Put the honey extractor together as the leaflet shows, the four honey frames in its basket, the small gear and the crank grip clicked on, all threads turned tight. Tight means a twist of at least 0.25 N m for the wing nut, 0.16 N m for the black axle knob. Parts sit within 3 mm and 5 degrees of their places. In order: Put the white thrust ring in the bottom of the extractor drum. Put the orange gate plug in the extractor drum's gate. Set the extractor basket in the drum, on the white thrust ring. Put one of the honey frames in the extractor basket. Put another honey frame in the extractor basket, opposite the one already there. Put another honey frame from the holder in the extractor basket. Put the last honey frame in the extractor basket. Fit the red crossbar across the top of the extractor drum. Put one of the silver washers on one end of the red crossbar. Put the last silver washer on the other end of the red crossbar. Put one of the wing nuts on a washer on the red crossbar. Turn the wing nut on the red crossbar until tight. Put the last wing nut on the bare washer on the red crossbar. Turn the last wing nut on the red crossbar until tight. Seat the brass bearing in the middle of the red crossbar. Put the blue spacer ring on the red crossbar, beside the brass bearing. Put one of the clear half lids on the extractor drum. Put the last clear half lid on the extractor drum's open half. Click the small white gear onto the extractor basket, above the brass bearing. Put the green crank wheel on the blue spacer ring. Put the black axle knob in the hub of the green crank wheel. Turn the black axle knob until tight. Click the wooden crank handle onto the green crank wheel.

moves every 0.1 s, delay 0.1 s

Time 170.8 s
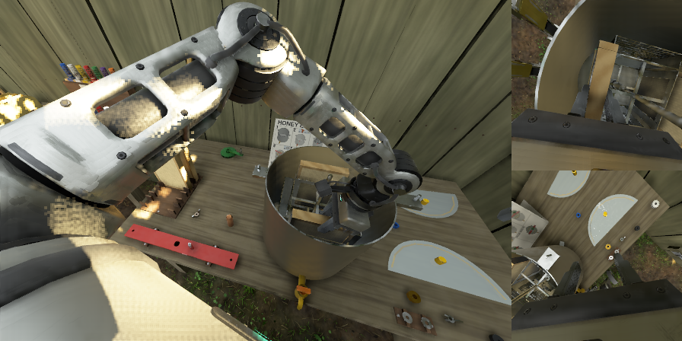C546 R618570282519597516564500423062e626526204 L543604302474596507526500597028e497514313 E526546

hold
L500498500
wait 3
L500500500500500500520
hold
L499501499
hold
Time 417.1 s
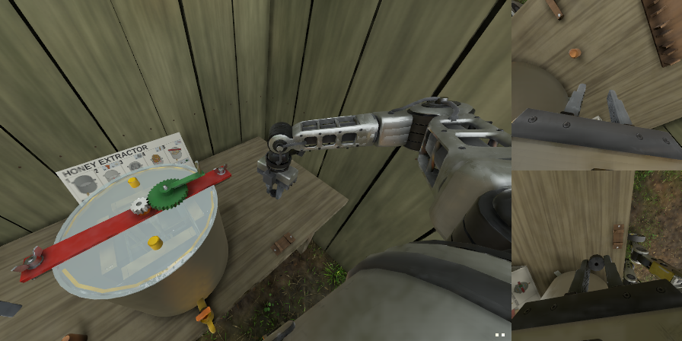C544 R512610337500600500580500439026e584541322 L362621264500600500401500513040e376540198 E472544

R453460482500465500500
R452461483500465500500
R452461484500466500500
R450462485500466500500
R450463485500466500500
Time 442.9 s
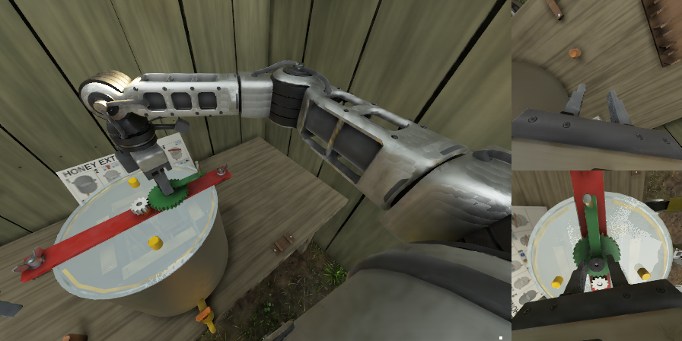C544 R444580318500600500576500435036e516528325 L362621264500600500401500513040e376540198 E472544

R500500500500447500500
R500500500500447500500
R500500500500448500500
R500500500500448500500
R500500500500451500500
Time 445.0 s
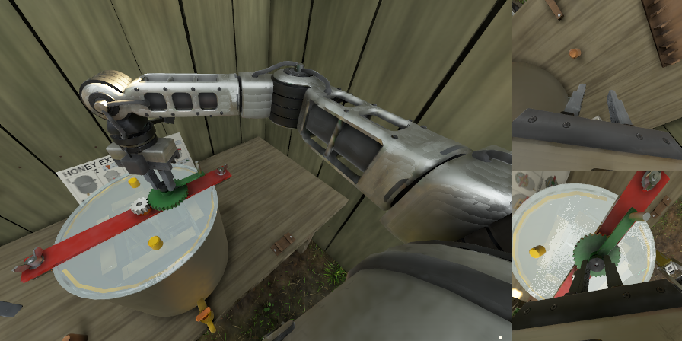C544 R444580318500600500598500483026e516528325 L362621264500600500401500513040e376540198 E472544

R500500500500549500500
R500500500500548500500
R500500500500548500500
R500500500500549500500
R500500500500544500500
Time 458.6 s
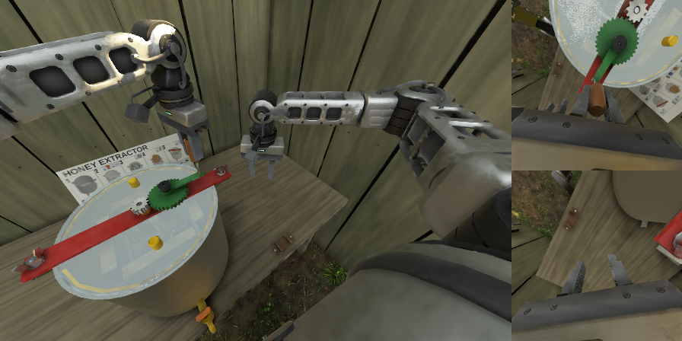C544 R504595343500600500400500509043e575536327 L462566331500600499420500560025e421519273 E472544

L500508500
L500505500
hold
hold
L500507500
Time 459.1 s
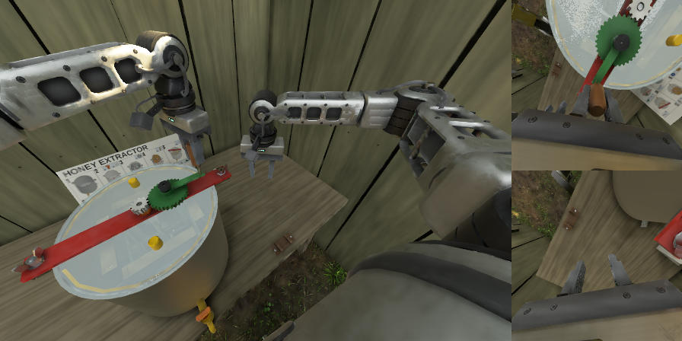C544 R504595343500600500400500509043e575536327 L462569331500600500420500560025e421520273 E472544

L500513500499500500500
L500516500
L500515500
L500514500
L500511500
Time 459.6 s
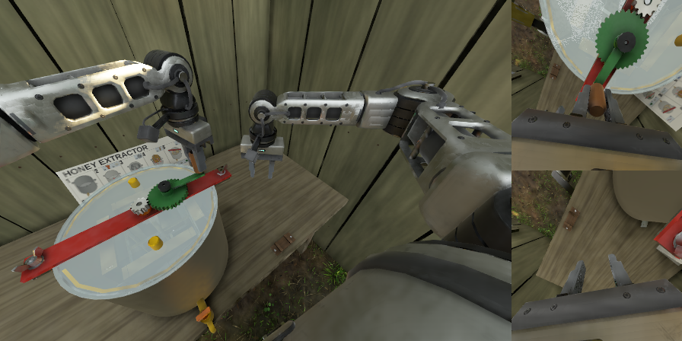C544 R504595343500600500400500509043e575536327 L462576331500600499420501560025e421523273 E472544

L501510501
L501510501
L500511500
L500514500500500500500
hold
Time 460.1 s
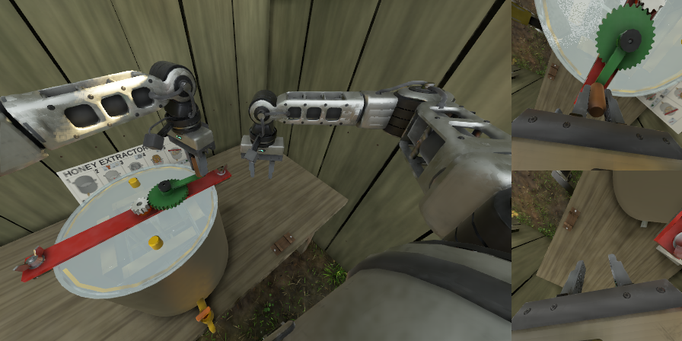C544 R504595343500600500400500509043e574536327 L463579332499600499420500560025e421525274 E472544

L500513500
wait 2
L499508500
L499503500
L498498499
L498494499
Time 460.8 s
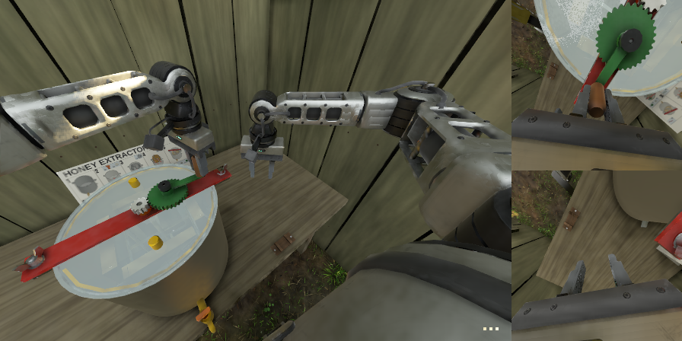C544 R504595343500600500400500509043e574536327 L463579332499600500420499560024e420525273 E472544

L499494499
L499495500
hold
hold
L500500500500500500500
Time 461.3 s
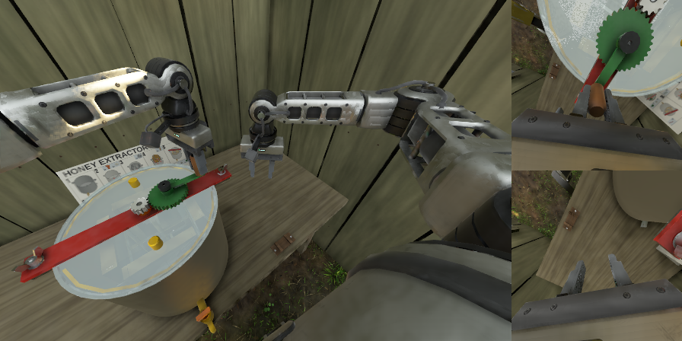C544 R504595343500600500400500509043e575536327 L463578331501600499420501559024e420525273 E472544

hold
hold
hold
L500500500500500500519
L500499500500501501500
L500497501
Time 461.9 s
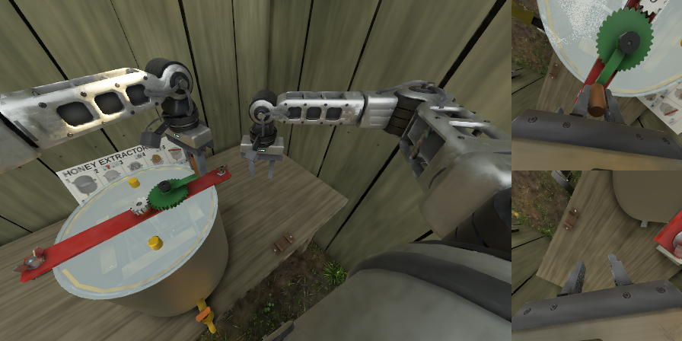C544 R504595343500600500400500509043e575536327 L463578331501600499419501559026e420525273 E472544

L500498501500501501500
hold
hold
L500499500
R505500503500501500500 L500492500
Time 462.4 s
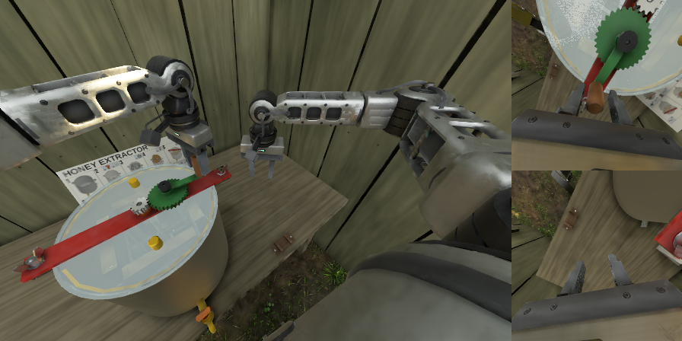C544 R504595343500600500400500509043e575536327 L462577331500600499420500560043e421524273 E472544

R512500506500502500500 L500482500
R522500512500506500500 L500470500
R530500517500511500500 L500460499
R535500519500515500500 L495455491500498500500
R536501519500515500500 L488455481500497500500
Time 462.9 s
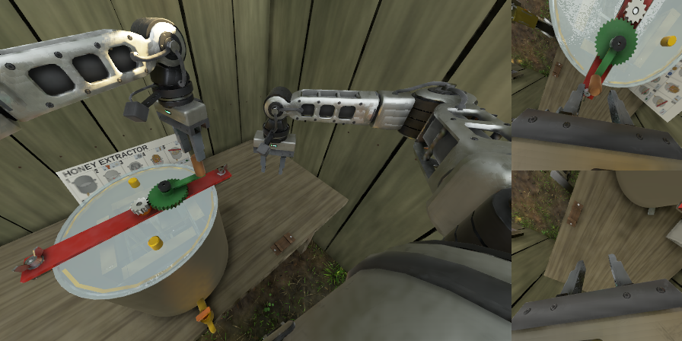C544 R515595349500600500402500521043e581536324 L462563331500600499420500560043e421518273 E472544

R529500515500511500500 L481458473500496500500e476475481
R520500511 L479461469500495500500e475471477
R510500506500502499500 L482469473499496501500e481473478
L487479481499498500500e488478482
L493489490499499500500e494487489
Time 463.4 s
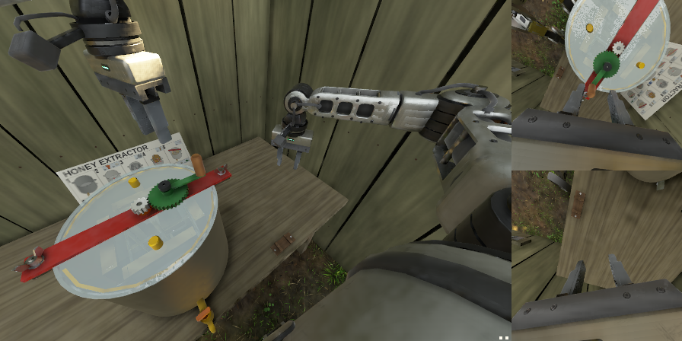C544 R526595355500600500406500535043e589535320 L453542317499600499416500554043e411504263 E472544

R500500500
hold
hold
hold
hold
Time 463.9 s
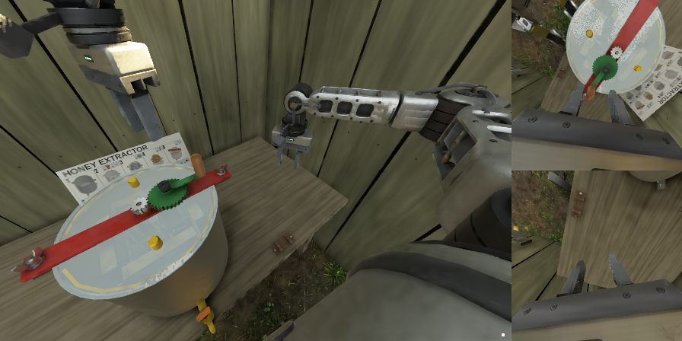C544 R526595355500600500406500535043e589535320 L452541316499600499416500554043e409501260 E472544

hold
hold
hold
hold
hold
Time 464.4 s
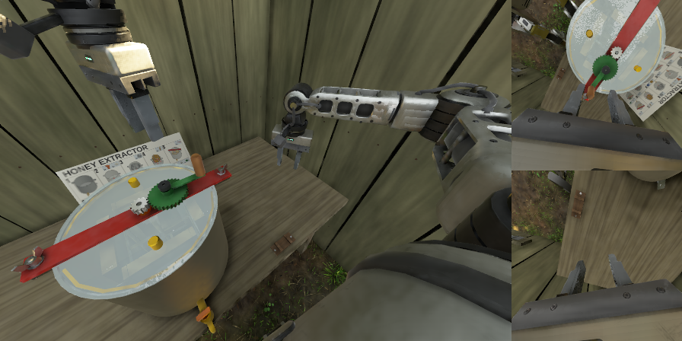C544 R526595355500600500406500535043e589535320 L452541316499600499416500554043e410501260 E472544

done
